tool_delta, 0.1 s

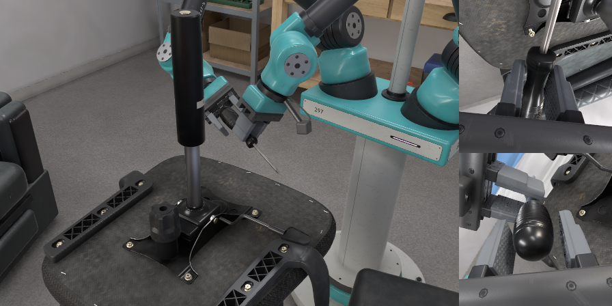R 6 484 915, 51 26 -82, -77 56 -30, 49. L 35 487 866, -48 88 0, -68 -37 -64, 25. Camera 1450, 0 53 85, 100 0 0

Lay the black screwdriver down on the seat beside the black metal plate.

R499501463498497500500 L500500500500500500476
